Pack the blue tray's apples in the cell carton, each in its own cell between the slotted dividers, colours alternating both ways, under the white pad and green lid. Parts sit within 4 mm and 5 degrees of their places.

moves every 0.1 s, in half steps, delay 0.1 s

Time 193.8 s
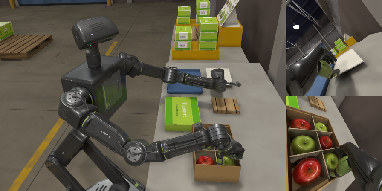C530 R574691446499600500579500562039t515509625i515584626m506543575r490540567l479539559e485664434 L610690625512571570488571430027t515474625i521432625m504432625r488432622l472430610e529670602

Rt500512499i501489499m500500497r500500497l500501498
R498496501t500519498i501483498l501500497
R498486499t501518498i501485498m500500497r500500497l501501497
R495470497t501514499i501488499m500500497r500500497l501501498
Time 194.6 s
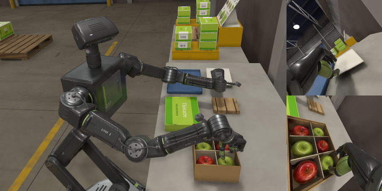C530 R574680447500600500579500562025t515519624i515575625m506544569r490540561l479540555e487659434 L610690625512571570488571430027t515474625i521432625m504432625r488432622l472430610e529670603

R498456499
R496470499i500502500
R496484499r500501501
R498490499r500501501
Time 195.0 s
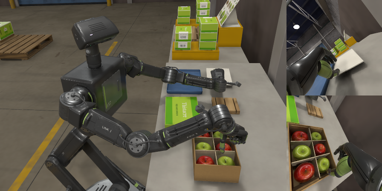C530 R574672447500600500579500561038t515510625i515583625m506544574r490539565l479539559e489653434 L610690625512571570488571430027t515474625i521432625m504432625r488432622l472430610e529670603

Rr500501501
hold
hold
R476482476501512489500 L495508504
R454464451500526479500 L492522509
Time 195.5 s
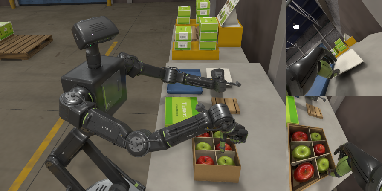C530 R574671446500600500579500561038t515510625i515583625m506544575r490540566l479539559e489653434 L610690625512571570488571430027t515474625i521432625m504432625r488432622l472430610e529670603

R442460440499530477500 L488526508
R443460444502528479500 L490524507
R448460447502528479500 L495526506
R449460449500528479500 L499528504
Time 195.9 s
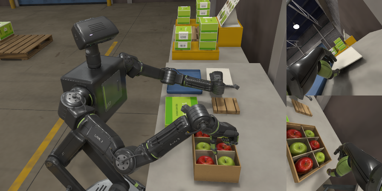C530 R564663435516599499589486544038t515510625i515583625m506544575r490540566l479539559e477664422 L609696627512571570488571430027t515474625i521432625m504432625r488432622l472430610e528672603

R448462447501528481500 L500520513
R448462445501528481500 L499510519
R448462445500528479500 L501502523
R448462447500528479500 L502498527
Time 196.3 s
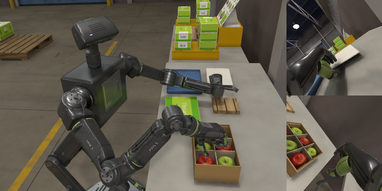C530 R554654424531595494592471524038t515510625i515583625m506544575r490540566l479539559e465669415 L609701630512571570488571430027t515474625i521432625m504432625r488432622l472430610e527673602

R448462447500528479500 L502496527
R448462447500528479500 L503496524
R448462447502528479500 L500496515
R449462449502528479500
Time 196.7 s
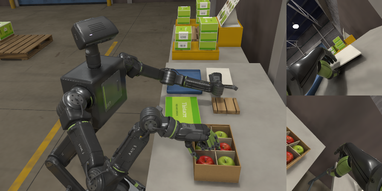C530 R543646412545588486589455505038t515510625i515583625m506544575r490540566l479539559e454673410 L610701636512571570488571430027t515474625i521432625m504432625r488432622l472430610e527672603

R449464449500528479500 L498496499
R448464447500528479500
R448462447500528479500
R449462449500530479500
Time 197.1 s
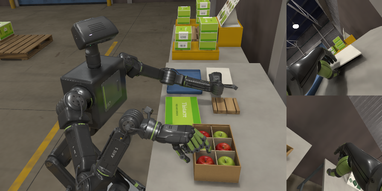C530 R533637400555580476579441486038t515510625i515583625m506544575r490540566l479539559e445676408 L610701636512571570488571430027t515474625i521432625m504432625r488432622l472430610e527672603

R449464449500530479500
R451464450500528479500e487512504
R451462450500528479500e494512506
R454466453501526481500
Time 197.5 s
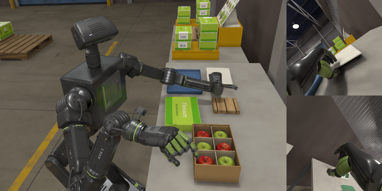C530 R522628388561570463563429470038t515510625i515583625m506544575r490540566l479539559e440678408 L610701636512571570488571430027t515474625i521432625m504432625r488432622l472430610e527672603

R470478471500516487500
R489492491499506496500
hold
hold
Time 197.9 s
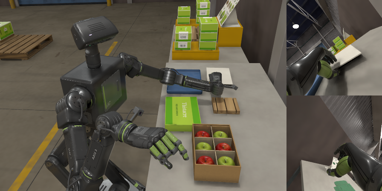C530 R516624381563564455552423463038t515510625i515583625m506544575r490540566l479539559e439679408 L610701636512571570488571430027t515474625i521432625m504432625r488432622l472430610e527672603

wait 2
R498498501
L499496502
hold
R498500501
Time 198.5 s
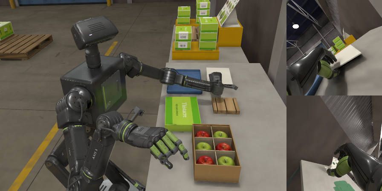C530 R516624382562564455552423463038t515510625i515583625m506544575r490540566l479539559e439679408 L611701637512571570488571430027t515474625i521432625m504432625r488432622l472430610e527672603

L498498501
hold
Lt500494500i500505500m500505500r500505500l500505500
hold
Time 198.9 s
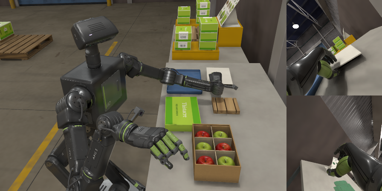C530 R516624382562564455552423463038t515510625i515583625m506544575r490540566l479539559e439679408 L611701637512571570488571430027t515474625i521432625m504432625r488432622l472430610e528672603

Lt500494500i500505500m500505500r500505500l500506500
Lt500495500i500505500m500505500r500505500l500506500
Lt500495500i500505500m500505500r500505500l500506500
Lt500499500i500505500m500503500r500506500l500506500
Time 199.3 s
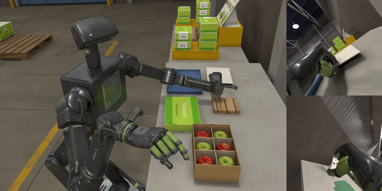C530 R516624382562564455552423463038t515510625i515583625m506544575r490540566l479539559e439679408 L611701637512571570488571430014t515468625i521439626m504438626r488439622l472438610e528672603

Lt500497499i500501500m500502499r500505500l500505500
Lt501490497i500503499m500503499
Lt501483494i500506497m500504498
Lt502480493i499509496m500505497r500503499
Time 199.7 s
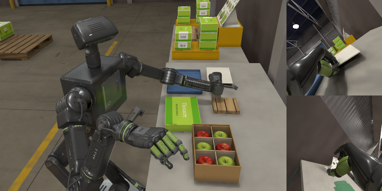C530 R516624382562564455552423463038t515510625i515583625m506544575r490540566l479539559e439679408 L611701637512571570488571430012t515467625i521441626m504439626r487444622l472444610e528672603

L498490499t501482494i499508497m500506497r500504498
L498476501
L498452501i500509497e501480518
L498422501t501486495e504468526
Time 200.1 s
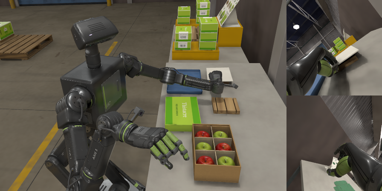C530 R516624382562564455552423463038t515510625i515583625m506544575r490540566l479539559e439679408 L611697637512570570488571431008t515463624i521441625m504440625r487445622l472444610e527671604

L498402501
L498394501t501491497i499509497r501504499
L498390501500500500500
L498388501r501503499
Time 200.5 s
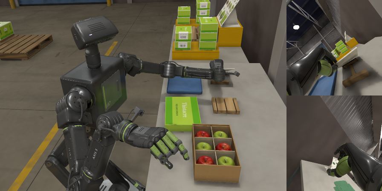C530 R516624382562564455552423463038t515510625i515583625m506544575r490540566l479539559e439679408 L611676637512571570488571430001t516459622i521443625m504443624r487446621l472444610e528664610

L498390501i500509497m500501500r501503499
L498390499t500492497
L498390499r500503499e516450499
L498390501m500502500l500501500
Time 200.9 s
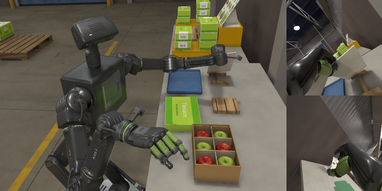C530 R516624382562564455552423463038t515510625i515583625m506544575r490540566l479539559e439679408 L611652636512571570488571430000t516458622i521443625m504444624r488447621l472444610e531656611

L493400490499508498500
L487418471501520498500i499510496r500503498
L483444457503528497500
L480474449501534496500t499492498m501502499
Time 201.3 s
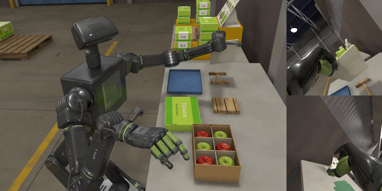C530 R516624382562564455552423463038t515510625i515583625m506544575r490540566l479539559e439679408 L610632632520570568482571432000t516458622i520443625m504445624r487448621l472445610e532647612

L479496446501536496500
R498498501 L479502444501536496500
L481504443501536496500
L481504445501536496500
